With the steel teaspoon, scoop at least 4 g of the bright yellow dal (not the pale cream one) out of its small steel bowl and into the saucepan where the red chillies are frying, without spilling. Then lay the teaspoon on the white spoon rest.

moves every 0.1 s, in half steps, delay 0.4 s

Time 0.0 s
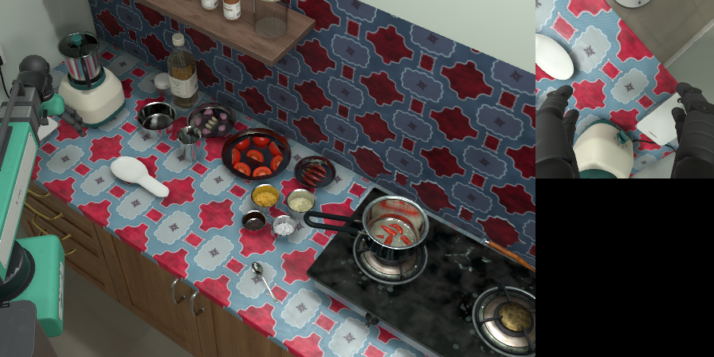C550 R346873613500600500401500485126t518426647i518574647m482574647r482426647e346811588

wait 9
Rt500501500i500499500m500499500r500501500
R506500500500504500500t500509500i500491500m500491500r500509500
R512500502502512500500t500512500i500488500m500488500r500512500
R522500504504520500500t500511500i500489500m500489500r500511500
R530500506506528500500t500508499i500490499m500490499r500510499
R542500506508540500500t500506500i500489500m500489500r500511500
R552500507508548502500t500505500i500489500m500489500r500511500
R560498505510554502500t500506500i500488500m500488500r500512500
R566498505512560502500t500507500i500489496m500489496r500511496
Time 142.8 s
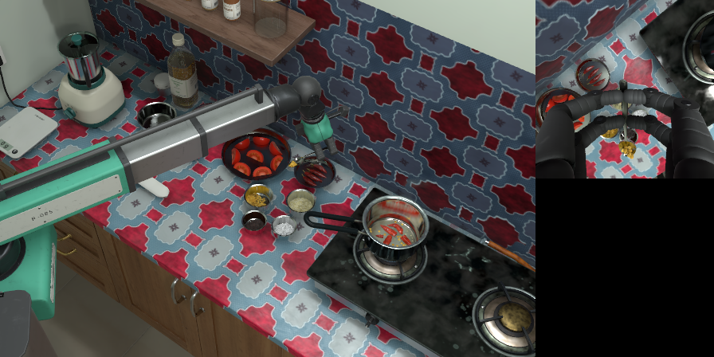C550 R540851572523597508530501405000t518492629i518506629m482509630r482492631e504791555

R602500455500502498500
R600500453500504498500
R600500449
R595500447500504498500
R589500443500504496500
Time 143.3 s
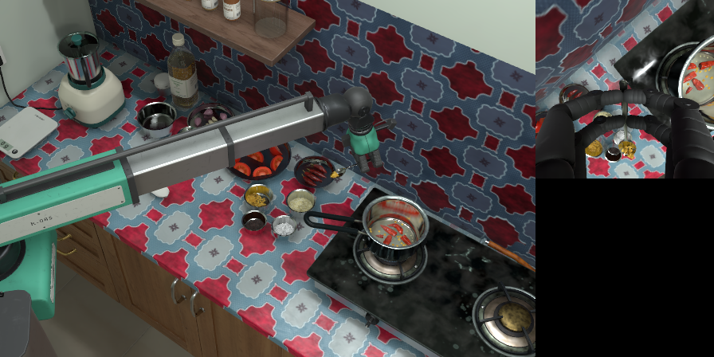C550 R568851561520598507527501404000t518492629i518506629m482509630r482492631e533791547

R579496437502504492500
R565492435504504488500
R545486438504504480500
R529482444506506472500
R510472450508506464500
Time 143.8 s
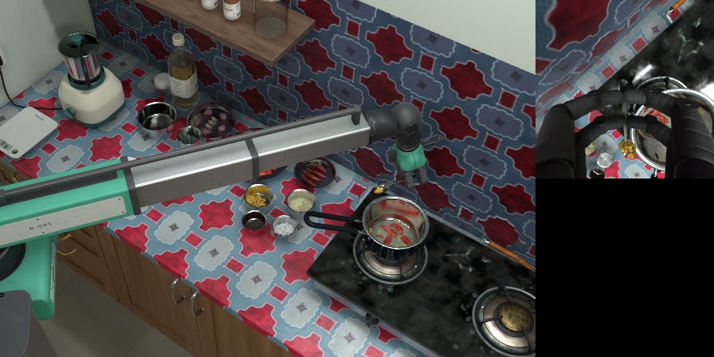C550 R596851547522597506524501403000t518492629i518506629m482509630r482492631e558791535

R496462460508504460500
R482452472510502456500
R476444482510500456500
R468438488510500456500
R464432492510500456500
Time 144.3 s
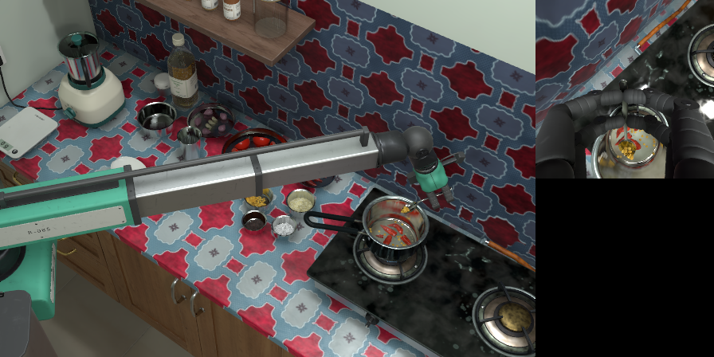C550 R608846530543590510520501402000t518492629i518506629m482509630r482492631e557791519

R462434492508500460500
R464438492506500464500
R470448494506500470500
R476460496506500478500
R484472496504500486500
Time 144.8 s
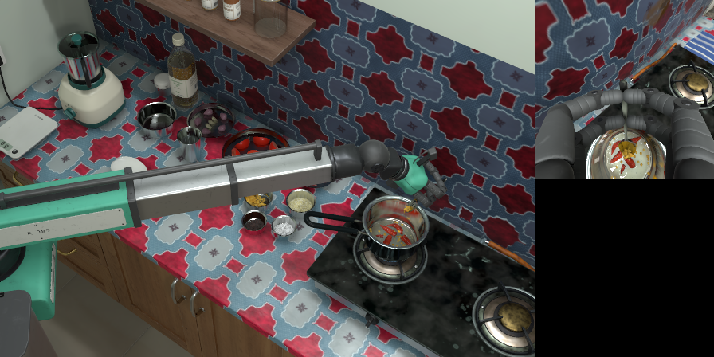C550 R602830525576563517520502402000t518492629i518506629m482509630r482492631e531791510

R490482498502500492500
R494492500500500496500
R498498500
hold
hold
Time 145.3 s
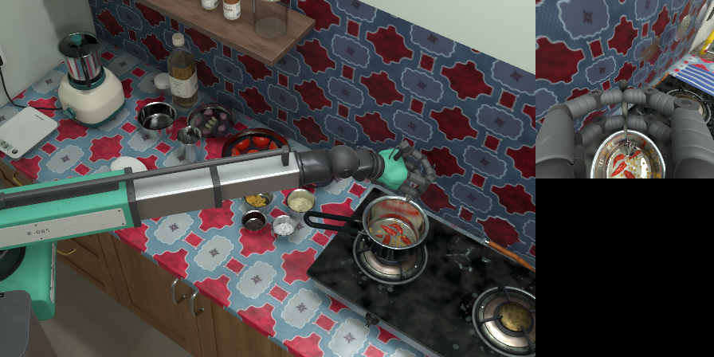C550 R594817524589542519520503402000t518492629i518506629m482509630r482492631e515791506

hold
hold
hold
hold
R498498502
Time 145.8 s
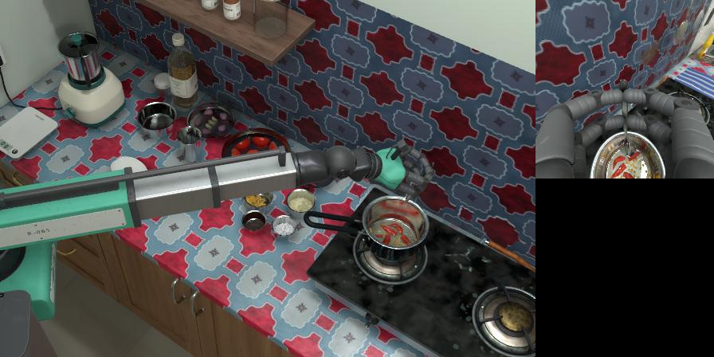C550 R594816523590540520520502402000t518492629i518506629m482509630r482492631e514791506

R490500510500498500500
R480502522500496502500
R462504542500492502500
R443504559500488502500
R427504573498486504500
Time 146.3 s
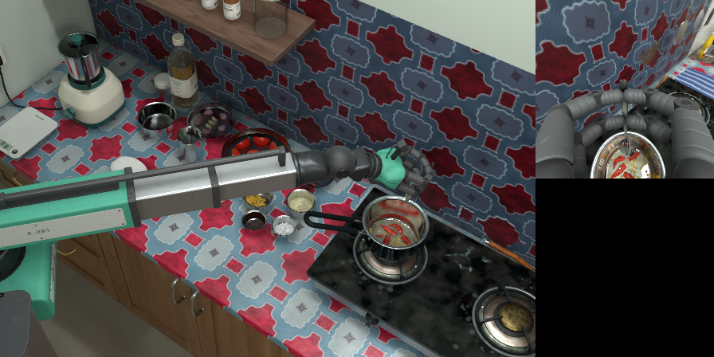C550 R594816524590540520520502402000t518492629i518506629m482509630r482492631e514791506

R417506581498484504500
R411506581500482502500
R409508579500480502500
R407506577500480504500
R405506575500480504500
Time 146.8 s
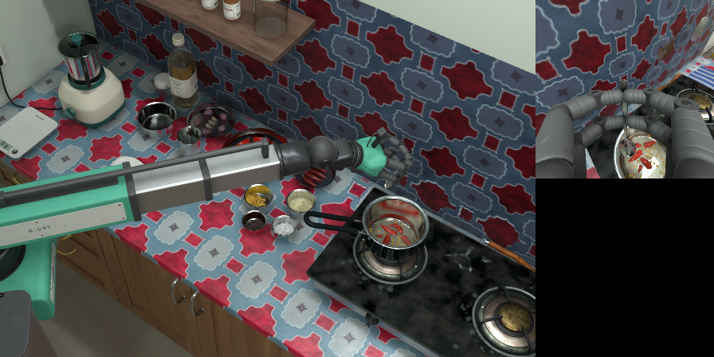C550 R581817537587542527529502404000t518492629i518506629m482509630r482492631e503791514

R403504571498480504500
R401504569498480502500
R399504565500480502500
R397504561500480502500
R395502559500478502500
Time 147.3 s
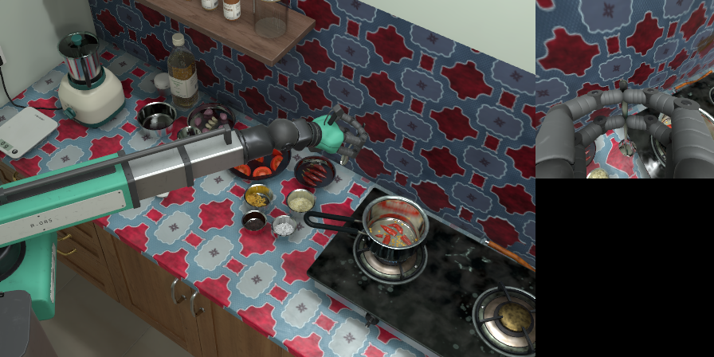C550 R554818559579544542545503411000t518492629i518506629m482509630r482492631e482791525

R395502555500478502500
R404502547500482502500
R418502537500484502500
R442502525500488502500
R464500514502492502500
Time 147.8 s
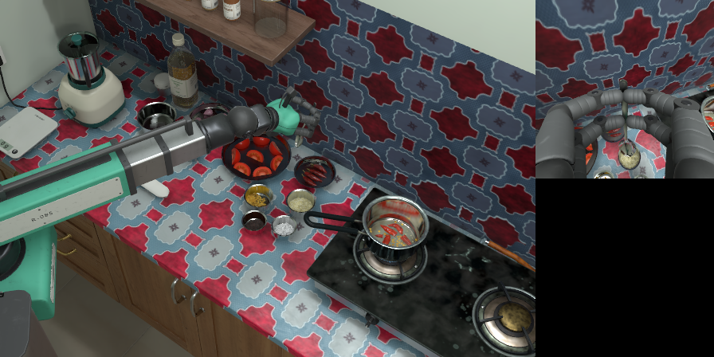C550 R525819578569546555561502421000t518492629i518506629m482509630r482492631e460791532

R484500508
R496500502500498500500
hold
hold
R500502500
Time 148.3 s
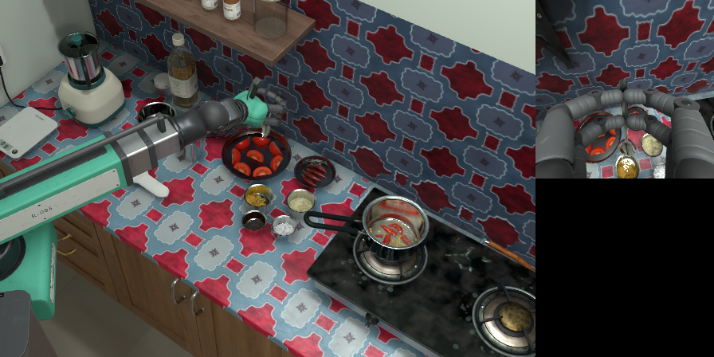C550 R505820587561547564571503430000t518492629i518506629m482509630r482492631e446791534

R500510500e500508500
R500520500e500520500
R502530500e500530500
R502538500e500538500
R500546500e500542500
